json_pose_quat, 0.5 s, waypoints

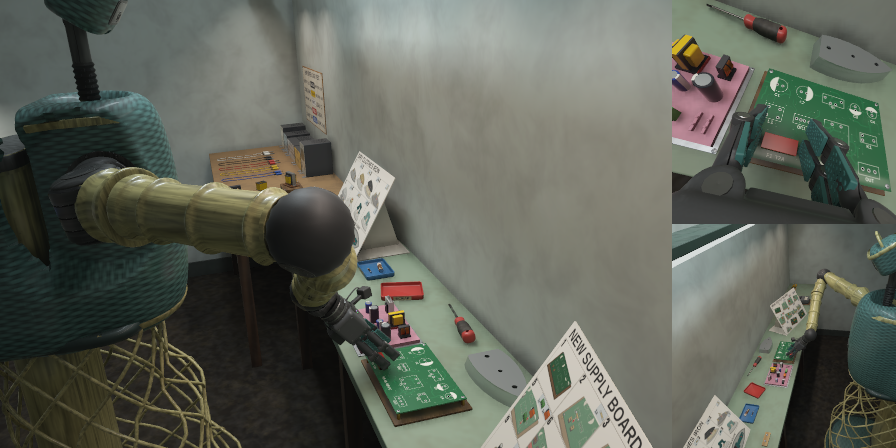R 600 -204 59, 64 4 -76, 6 -100 0, 52. Camera 344 -1323 778, 14 93 -34, 98 -18 -7
{"arm": {"position": [0.600, -0.204, 0.059], "rotation": [0.010, -0.939, -0.029, -0.343], "gripper": 0.052}}

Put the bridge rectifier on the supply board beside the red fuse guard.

{"arm": {"position": [0.600, -0.164, 0.092], "rotation": [0.010, -0.939, -0.029, -0.342]}}
